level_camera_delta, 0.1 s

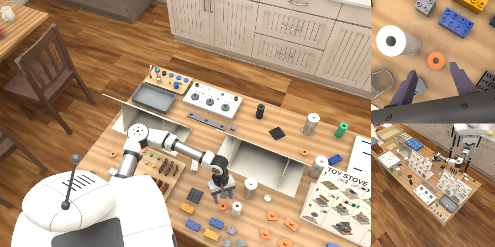R 67 1346 496, 8 96 -28, -96 0 -29, 58. Base. Camera 2249, -6 82 56, 100 8 0

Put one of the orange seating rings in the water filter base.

R499519487
